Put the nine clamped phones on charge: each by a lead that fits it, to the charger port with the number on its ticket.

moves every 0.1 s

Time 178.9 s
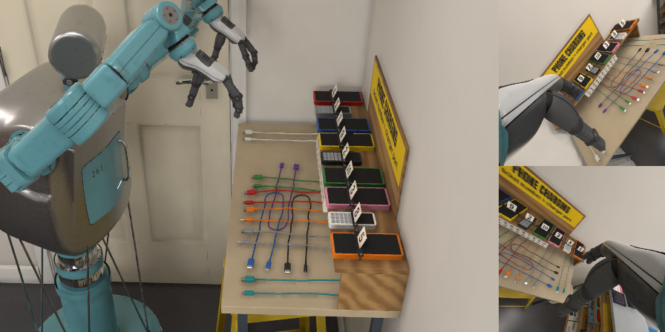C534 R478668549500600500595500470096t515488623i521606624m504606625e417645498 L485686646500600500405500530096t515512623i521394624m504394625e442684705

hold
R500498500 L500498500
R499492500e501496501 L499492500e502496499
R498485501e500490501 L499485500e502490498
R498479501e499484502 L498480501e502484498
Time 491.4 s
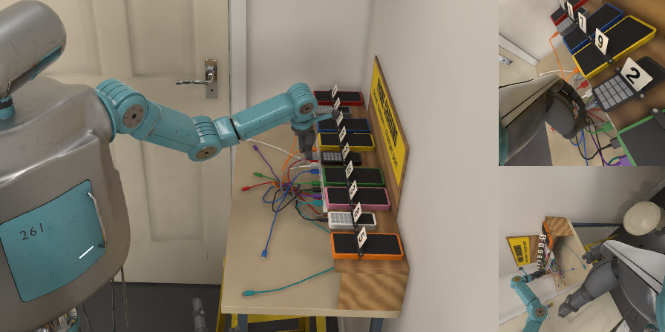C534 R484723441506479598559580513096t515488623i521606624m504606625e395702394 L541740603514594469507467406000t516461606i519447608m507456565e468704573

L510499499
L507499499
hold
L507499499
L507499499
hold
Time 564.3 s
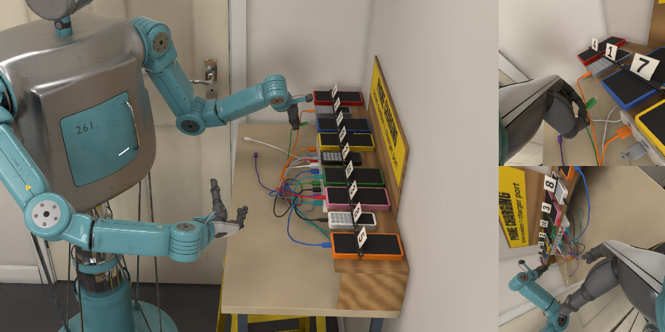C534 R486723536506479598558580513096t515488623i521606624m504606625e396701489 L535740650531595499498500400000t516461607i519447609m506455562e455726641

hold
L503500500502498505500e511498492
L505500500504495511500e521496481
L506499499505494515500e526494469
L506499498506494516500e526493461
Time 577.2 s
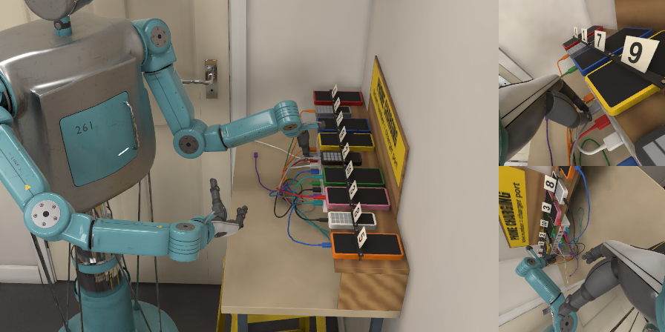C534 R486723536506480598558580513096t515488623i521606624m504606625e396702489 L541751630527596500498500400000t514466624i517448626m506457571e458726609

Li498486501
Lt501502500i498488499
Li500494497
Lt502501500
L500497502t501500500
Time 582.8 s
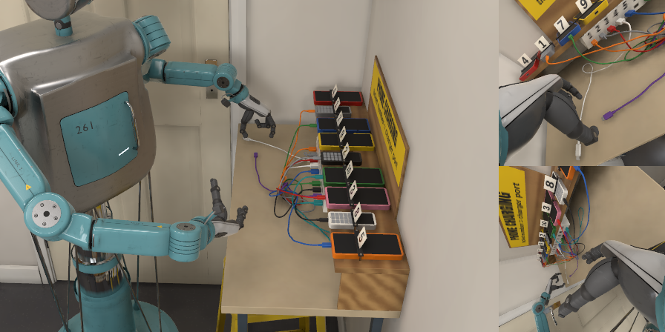C534 R486723536506480598558580513096t515488623i521606624m504606625e396701489 L505758667500600492400499496041t515491619i515414622m506456574e409703678

L497511508501505499500t501491488i501511486
Lt501489493i501510493
L500501500t501488497i501510498
Lt501487499i501512500
Lt501492500i501507500
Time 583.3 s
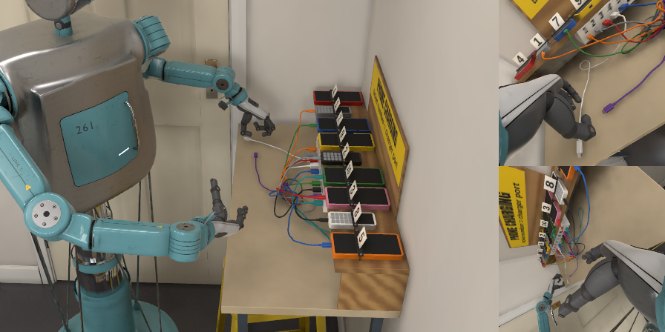C534 R486723536506479598558580513096t515488623i521606624m504606625e396701489 L504761669500600493400500500016t517474607i517432608m506456574e409702679

Li501505500
Lt500498500i500503500
Lt499506499i500502499
Lt500502498i501506498m500500498
Lt500499500i500501500m499500500
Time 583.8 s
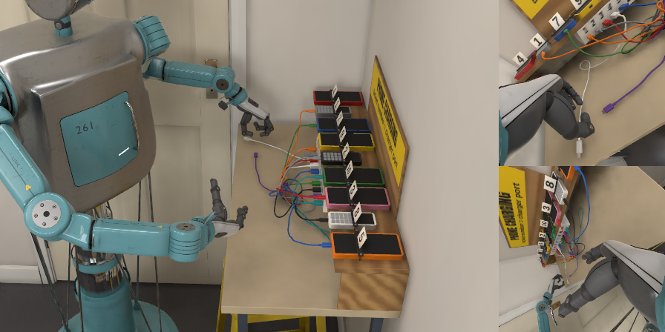C534 R486723536506479598558580513096t515488623i521606624m504606625e396701489 L504761669500600493400500500011t517472606i518437608m506456574e409702679

Lm500500501
Lt500496501
L500503495t500499499i500502499m501500500
L500508488t500501500i500500501m500499500
L499512482t500499500i500499500m499500500
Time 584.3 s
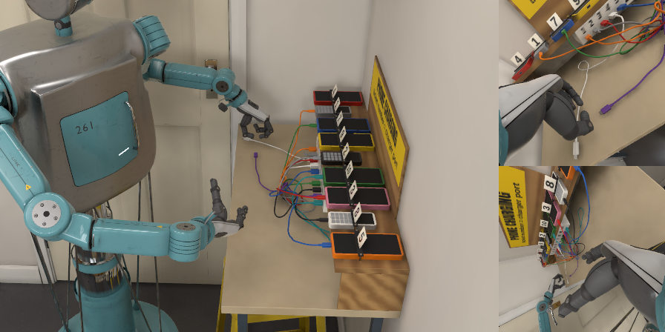C534 R486723536506480598558580513096t515488623i521606624m504606625e396701489 L504763666500600493400500500007t517469606i518439607m507456574e409703678

L499514478i500499500m499500500
L499516478
L500519479
L500519485
L500518493
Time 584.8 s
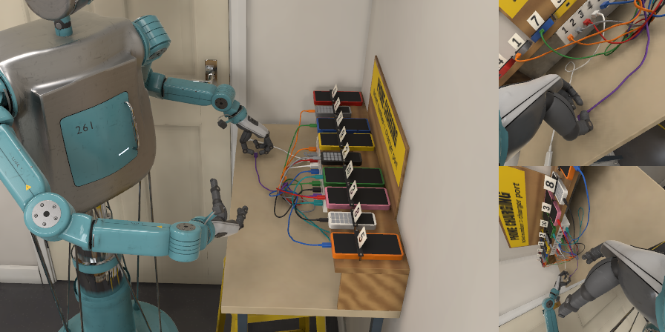C534 R486723536506480598558580513096t515488623i521606624m504606625e396701489 L504772656500600493400500500006t517468606i518438607m506456574e409711670

L500512499
hold
L500501500
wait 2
Lt500497500i500503500
Lt500496500i500504500
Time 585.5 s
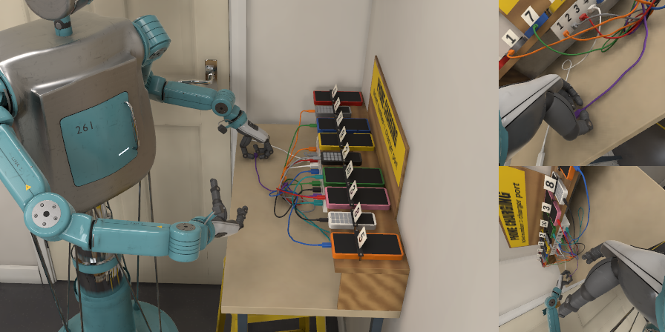C534 R486723536506479598558580513096t515488623i521606624m504606625e396701489 L504775656500600493400500500004t517467606i518439607m506457574e409712669

hold
Lt500497500i500504500
Li500504500
Li500504500
Lt500498500i500504500
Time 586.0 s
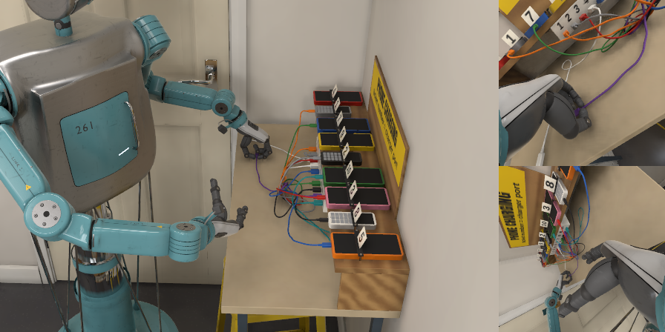C534 R486723536506479598558580513096t515488623i521606624m504606625e396701489 L504775656500600493400500500000t517463606i519444607m506457574e409712669

Lt500498500i500504500
Lt500498500i500504500
Lt500496500i500499500
Lt500498499i500502499
Lt501497498i501504498m500500498
Lm500500497
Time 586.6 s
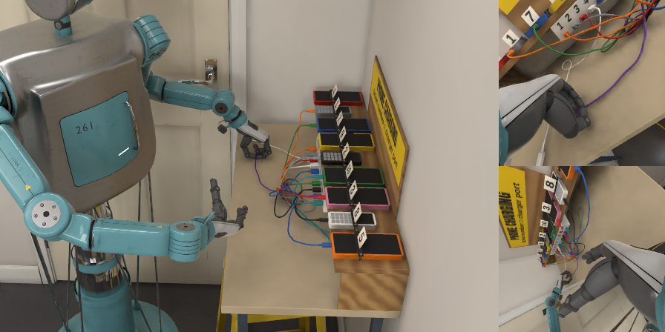C534 R486723536506479598558580513096t515488623i521606624m504606625e396701489 L504775656500600493400500500000t517461606i519446607m506457574e409712669

hold
Lm500500497
hold
hold
L499491500
L499483500500498500500
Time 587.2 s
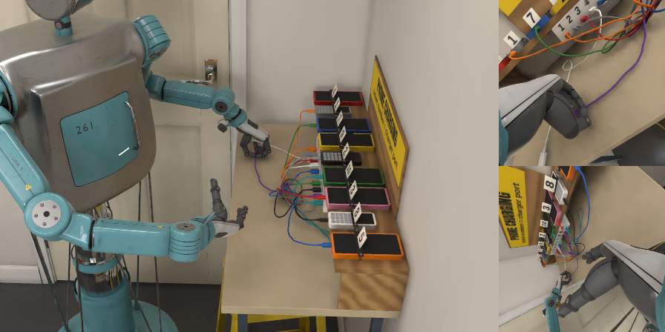C534 R486723536506479598558580513096t515488623i521606624m504606625e396701489 L503772656500600493400500500000t518462606i519447607m506457569e409712670

L499484499500491500500e496501497
L499491498500485500500e495505491
L499496498500482500500e496508487
L498499497500482500500e497510486
L498500497500482500500e498510486
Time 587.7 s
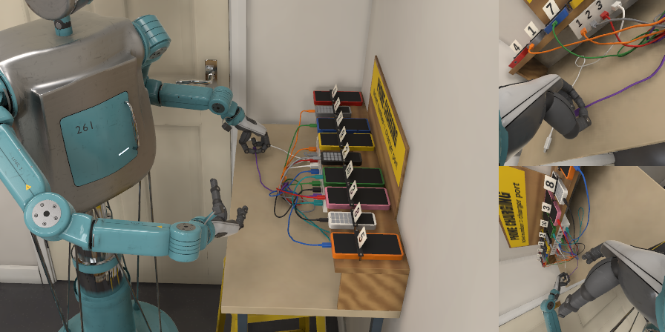C534 R486723536506479598558580513096t515488623i521606624m504606625e396701489 L503769655502600493403500475000t518462606i519447607m506457569e407714665

L498500497500481500500e500510486
L498500497500481500500e502509488
L498501498500482500500e503508489
L498500498500482500500e505508490
L498500497500482501500e507507491
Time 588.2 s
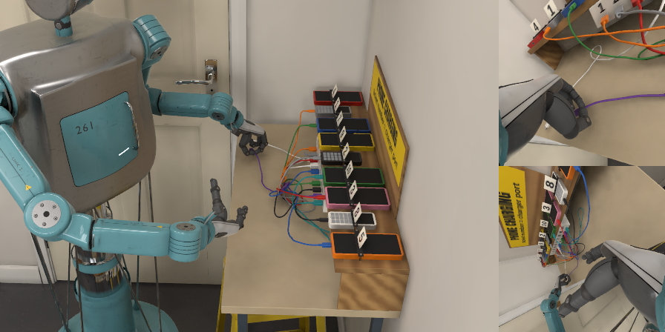C534 R486723536506479598558580513096t515488623i521606624m504606625e396701489 L502769653504600494419500441000t518462606i519447607m506457569e408719659

L498500497500482501500e508507492
L499500497501482500500e509507493
L498501497501482500500e511507494
L498501498500481500500e512506495
L498502498500481500500e513506495
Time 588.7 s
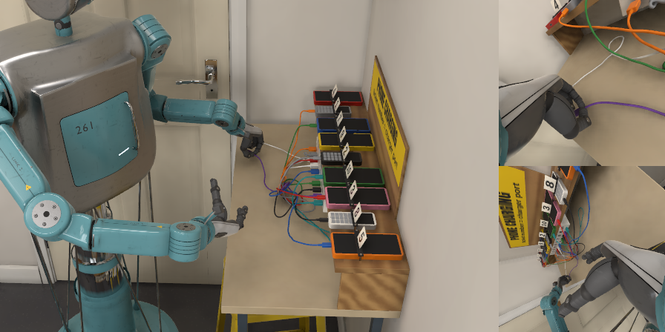C534 R486723536506479598558580513096t515488623i521606624m504606625e396701489 L501769652506600496444500417000t518462606i519447607m506457569e412722655

L498505498500483500500e513505497
L499511498500489501500e511501502
L500516499500495501500e509498507
L500512500e505498506
Le501499503
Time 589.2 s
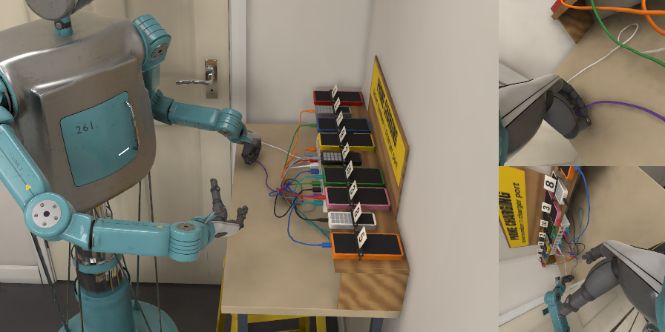C534 R486723536506479598558580513096t515488623i521606624m504606625e396701489 L500774652506600497456500410000t518462606i519447607m506457569e417723656

L500501500
hold
L500500500
Lm500500499
Lt500500499i500500499m500500501
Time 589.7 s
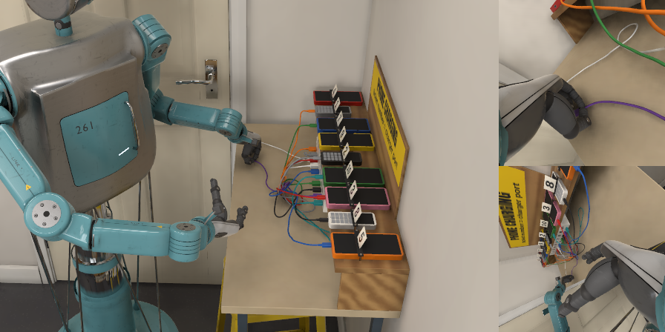C534 R486723536506480598558580513096t515488623i521606624m504606625e396701489 L501774652506600497456500410000t518462606i519447607m506457569e417723657

Lt500504500i499495500m500500502
Lt500506501i499492500
Lt500506501i499492501m500500502
Lm500500502
Lm500500502
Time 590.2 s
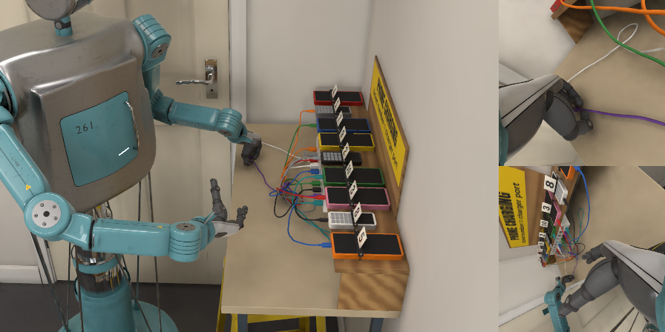C534 R486723536506479598558580513096t515488623i521606624m504606625e396701489 L500774652506600497456500410006t518468607i518438608m506457572e417723657

Lm500500502
L500499500m500500502
L500493500i499500500e503496508
L500486500e504495510
L500480500e503496507
L500478500e502498504
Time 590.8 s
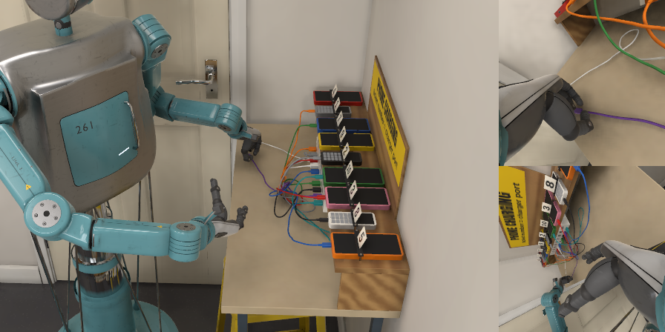C534 R486723536506480598558580513096t515488623i521606624m504606625e396701489 L500769652506600497456500410006t518468607i518438608m506457574e418721659

L500481500e503499503
L500487500e502500503
L501493500
hold
L500500500
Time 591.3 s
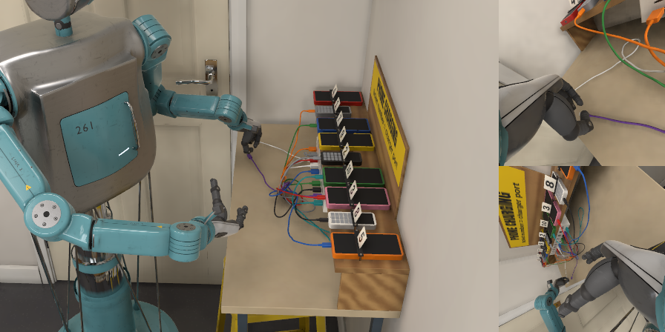C534 R486723536506479598558580513096t515488623i521606624m504606625e396702489 L500763652506600497456500410006t518468607i518438608m506457574e419721661

hold
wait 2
L503498500500507500500
L505495500500515500500
L507492500499523500500
L509491499499528499500e497475531
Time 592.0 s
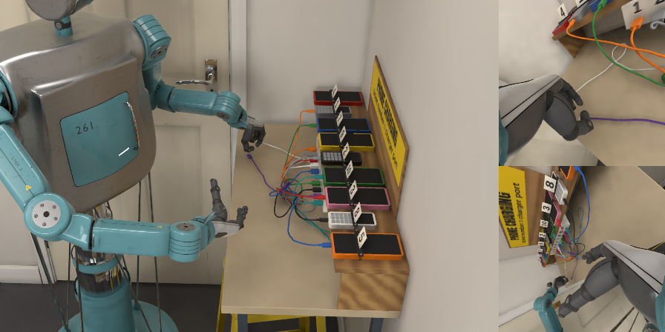C534 R486723536506479598558580513096t515488623i521606624m504606625e396702489 L502761651505600495439499421006t518468607i518438608m506457574e418717666

L510490499499532499500
L510490499499534500500
L511489500499534500500
L511489499498534500500e507465529
L511489499498534500500e506473520
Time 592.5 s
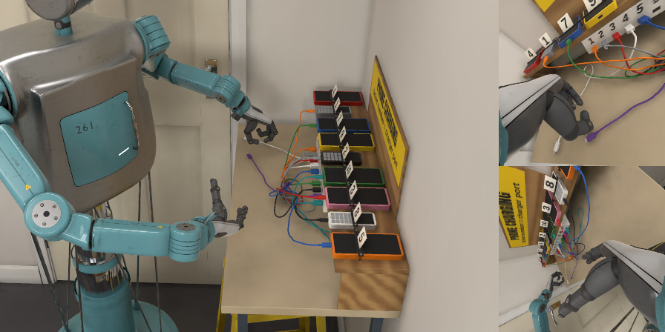C534 R486723536506479598558580513096t515488623i521606624m504606625e396701489 L508756651501600492405498470006t518468607i518438608m506457574e420700684

L511489499498534499500e507480514
L511489500499534499500e509484511
L511489500499534500500e516485510
L511489499499535500500e520489507
L511490498499535500500e521500501
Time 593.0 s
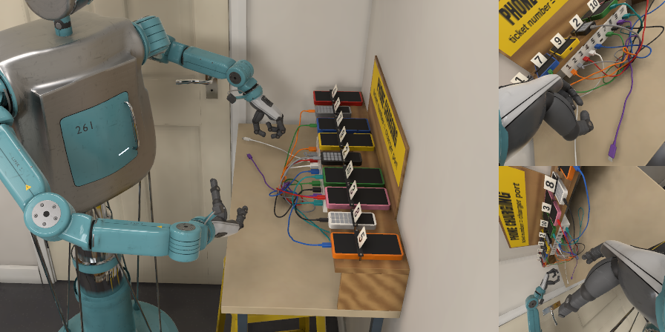C534 R486723536506480598558580513096t515488623i521606624m504606625e396701489 L513750650495599491405499532006t518468607i518438608m506457574e427691690

L509491498499535500500e522511494
L506494498498535500500e524511493
L501499498499535500500e526503497
L496504498500535501500
L493508499500534501500
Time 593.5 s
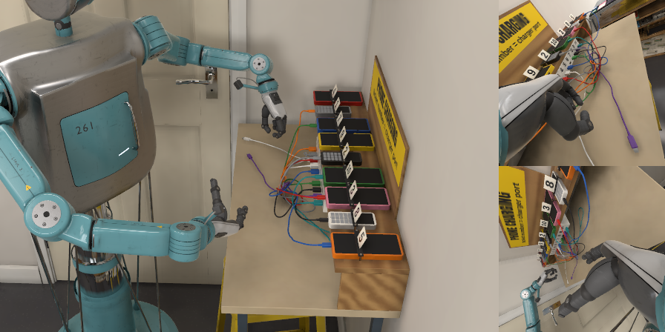C534 R486723536506479598558580513096t515488623i521606624m504606625e396702489 L515749650490599494443499582006t518468607i518438608m506457574e439694688

L492509499500534501500
L491510499500535501500
L491509499500535501500
L492509499500534501500
L492509499501534501500
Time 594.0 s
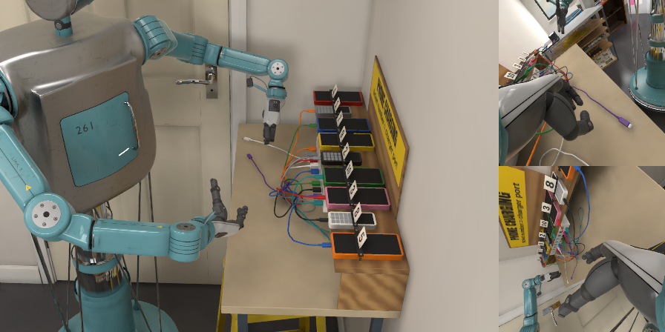C534 R486723536506480598558580513096t515488623i521606624m504606625e396702489 L510753649487599501503500600006t518468607i518438608m506457574e454691686

L491509499501534501500
L491509499500534501500
L491510499500534501500e526487492
L491509499500534501500e525486492
L491508499500531501500
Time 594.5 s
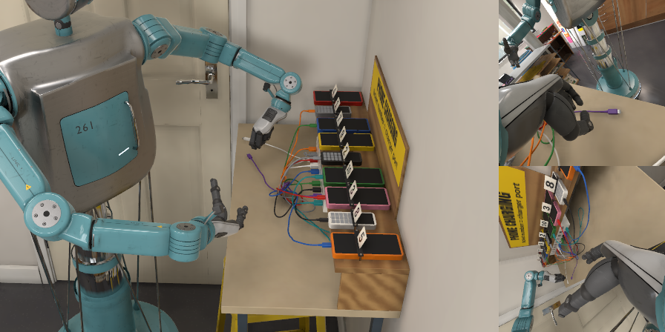C534 R486723536506480598558580513096t515488623i521606624m504606625e396701489 L506758649489599509562500579006t518468607i518438608m506457574e467686682

L493507499500527501500
L494506499500521500500
L496504500500515500500
hold
L499500500500502500500
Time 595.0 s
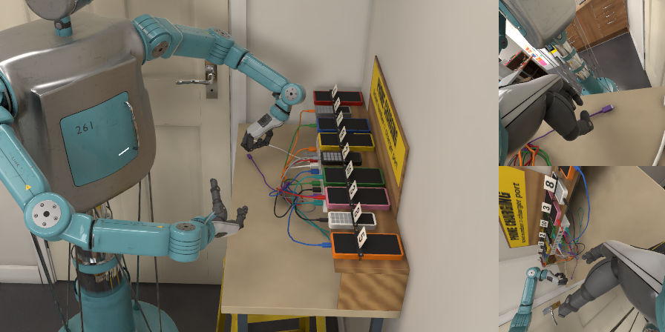C534 R486723536506479598558580513096t515488623i521606624m504606625e396701489 L503761649492599513584500554006t518468607i518438608m506457574e472686679

hold
hold
hold
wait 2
L497508503500502500500
L494516507500503500500
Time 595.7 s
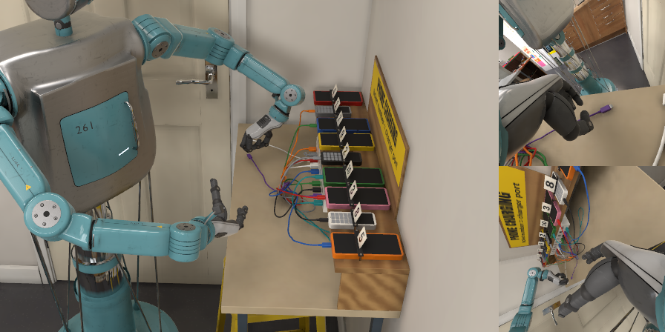C534 R486723536506479598558580513096t515488623i521606624m504606625e396701489 L502763650492599513586500552006t518468607i518438608m506457574e472686679

L492522510501504500500
L493525510500504500500
L495524506500503500500
L498519503
L499511501
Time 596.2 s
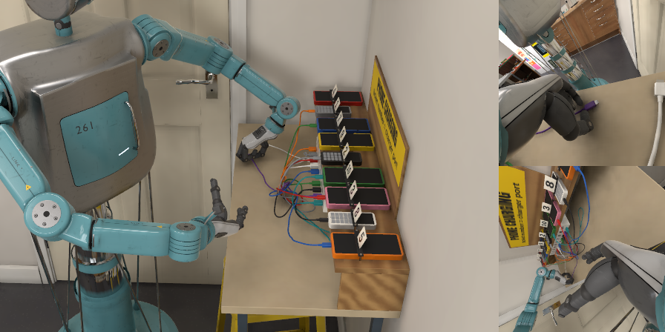C534 R486723536506480598558580513096t515488623i521606624m504606625e396701489 L499774653492599513588500548006t518468607i518438608m506457574e470692676

L500504500
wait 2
Lt499497500i500503500
Lt500495500i501505500
hold
Li500505500
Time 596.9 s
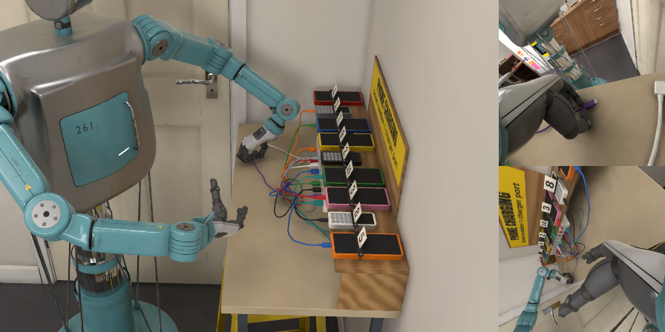C534 R486723536506479598558580513096t515488623i521606624m504606625e396701489 L499775653493599514588500548000t518465606i519442608m506457574e470693676

Li500505500
Lt500499500
Lt500503500i500501500
Lt500499499i501503499m500500499
Lt500495497i501506497m500500497
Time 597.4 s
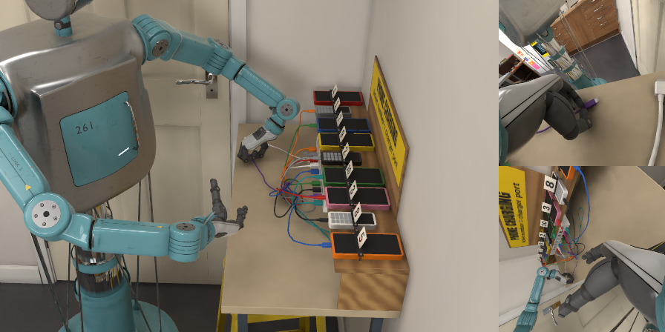C534 R486723536506479598558580513096t515488623i521606624m504606625e396701489 L499775653493599514588500548000t518465606i519445608m506457574e470693676

Lt500492496i501508496
Lm500500497
Lm500500497
Li501506497m500500497
Lt501496499i501504499m500500497
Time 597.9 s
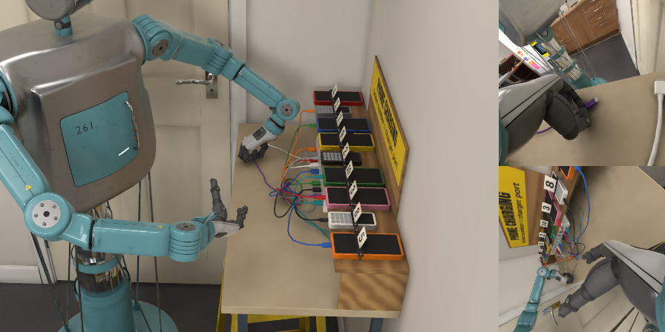C534 R486723536506479598558580513096t515488623i521606624m504606625e396701489 L499775653493599514588500548000t518463605i519448606m506457569e470693676

Lm500500497
Lm500500497
L499494500500498500500t501492496i501507496m500500497
L499483498500495500500t501487493i502512493m500499498
L500476496500488500500t501489495i502509495m500499498
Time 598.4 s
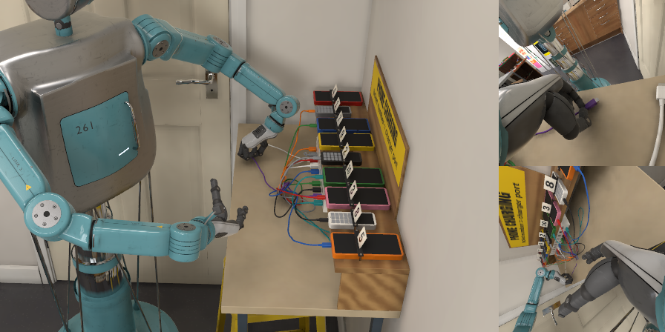C534 R486723536506479598558580513096t515488623i521606624m504606625e396701489 L499773653492599514587500550000t518463606i519448607m506457565e470691678

L501475494500478500500t501492496i502507496m500499498
L503478494500470501500t501490495i502509495m500499498
L504481494500468501500t501488493i502511493
L504483494500468501500t502486492i500512492
L504484495500468501500t503484491i502514490e477499512
